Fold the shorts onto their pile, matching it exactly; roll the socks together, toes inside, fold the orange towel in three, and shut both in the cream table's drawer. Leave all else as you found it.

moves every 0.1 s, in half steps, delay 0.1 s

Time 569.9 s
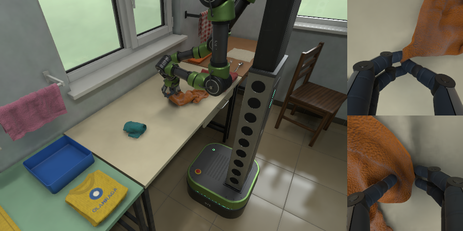C538 R492704574500600500441500581028t500478645i512523646m488523647e557611570 L482681530474595517596523517000t500503641i512492645m488498643e545621461

R506504494t500507498i500493499m500493498
R506502494t500513496i500488497m500488497
R505502496t500519492i500484494m500484494
R505502496t500518493i500485495m500485495
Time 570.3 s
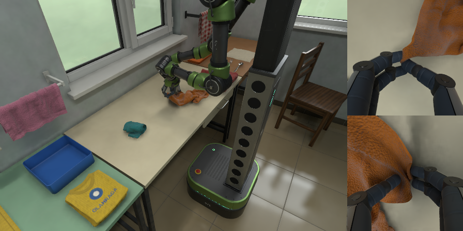C538 R493704573501600500441501581011t500487642i512515645m488515645e558612570 L482681530474595517596523517000t500503641i512492645m488498643e545621461

R505500496t500512495
R505498496t500510497i500491498m500491498
R506498494t500512495i500489497m500489497
R506500494t500513494i500488496m500488496
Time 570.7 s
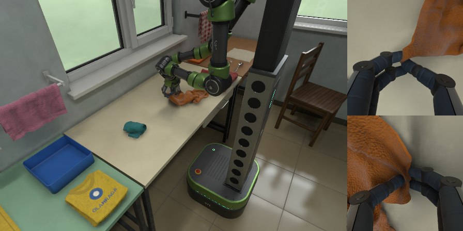C538 R493704573500600500441500581004t500491642i512512644m488512644e559612569 L482681530474595517596523517000t500503641i512492645m488498643e545621461

R505500496t500516492i500486494m500486494
R505500496t500517492i500485494m500485494
R505500496t500517491
R505500496t500518491m500484494
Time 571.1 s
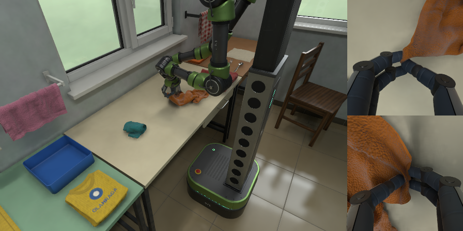C538 R494704572500600500441500581004t500491642i512512645m488512644e560613569 L482681530474595517596523517000t500503641i512492645m488498643e545621461

R505500496i500484493
Rm500484493
Rt500519490
Rm500483493
hold
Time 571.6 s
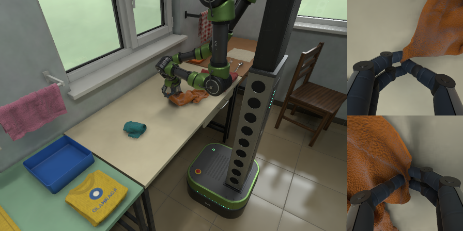C538 R494704571500600500441500581003t500491642i512512645m488511645e560613569 L482681530474595517596523517000t500503641i512492645m488498643e545621461

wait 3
R503494499502502504500 L502498501
R503486499503502506500 L499496502501500503500
R504476500506504510500 L496494502
R504468500507504511500i500483493 L496492502502500504500
R506464501508506514500 L494492503504500505500
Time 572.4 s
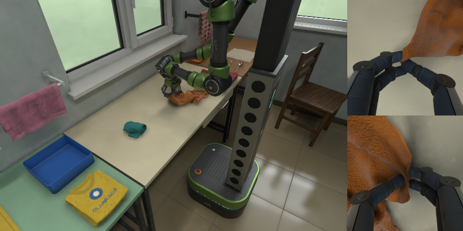C538 R494701572496600503442496582003t500491642i512512645m488511645e567616567 L481681530473595518596524517000t500503641i512492645m488498643e545621461

R508462502508508514500 L494492503
R509460505507510516500 L491492504502500504500
R510462506505512515500 L490492506502500504500
R513462510505514515500 L490494506502500504500
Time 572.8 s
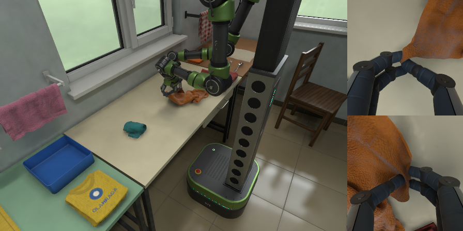C538 R495694572488599508447487584003t500491642i512511645m488512645e576619565 L479679531471594519595526517000t500503641i512492645m488498643e545621461

R515464513505514515500 L490494506502500504500
R518464517505514515500 L491492504502500504500
R520464518505512515500i500483492 L490492506502500504500
R520466521507512516500 L490492506502500504500
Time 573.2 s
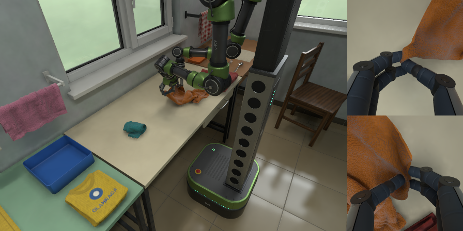C538 R497688575480597512456480588003t500492642i512512645m488512645e586620563 L477678532469593521594528518000t500503641i512492645m488498643e544621462

R522468522507512516500m500482492 L488494505
R522470522506512513500 L488494505501500503500
R522474522505512512500 L491494504501500503500
R520478518504510509500 L494496503502500504500
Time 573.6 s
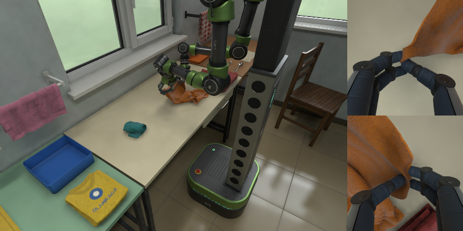C538 R501683579473595517464473589003t500492642i512512645m488512645e593621562 L475677533468592522594529518000t500503641i512492645m488498643e544621463

R514484515503508506500 L496496502
R509490508502504504500 L497498501
hold
hold
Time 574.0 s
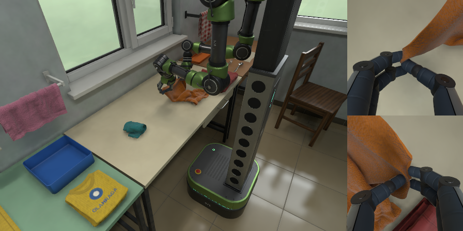C538 R503680582469593521470470591003t500492642i512512645m488512645e597621560 L474677534466591523594530518000t500503641i512492645m488498643e543621463

hold
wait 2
L503496499
R503490499e500492500 L503490499e499492502
R502476501e500476500 L503476499e499476502
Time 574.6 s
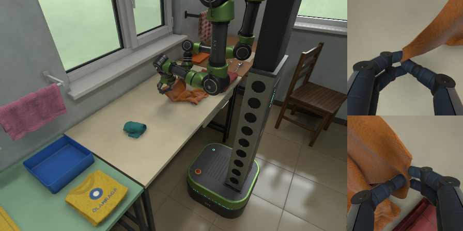C538 R503679582469593521470470590003t500492642i512512645m488512645e598621560 L474676534466591523594530518000t500503641i512492645m488498643e543621463

R500458500e500460500 L501458498e499460502
R501444498e500452500 L501444498e499452502
R501440498e500450500 L501440498e499450502
R503442499e500450500 L503442499e499450502
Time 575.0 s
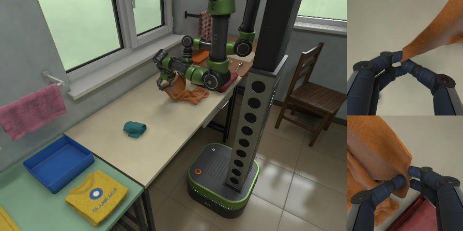C538 R503672582469593521470470590003t500492642i512512645m488512645e597615560 L474669533466591523594530518000t500503641i512492645m488498643e543615463

R503446499e500450500 L503444499e499450502
R503448499e500450500 L502448501e499450502
R501452498e500450500 L502452501e499450502
R501452498e500450500 L501452498e499450502
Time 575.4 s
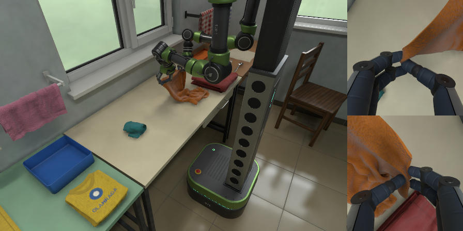C538 R503662582469593521470470590003t500492642i512512645m488512645e598606560 L474659534466591523594530518000t500503641i512492645m488498643e543606463

R500456500e500450500 L501456498e500450500
R502468501e500456500 L501468498e500456500
R503484499 L503484499
hold
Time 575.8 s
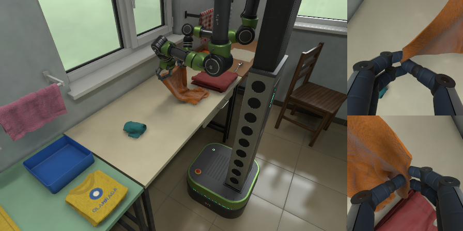C538 R503655582469593521470470590003t500492642i512512645m488512645e597596560 L474652534466591523594530518000t500503641i512492645m488498643e543596463

hold
hold
hold
hold
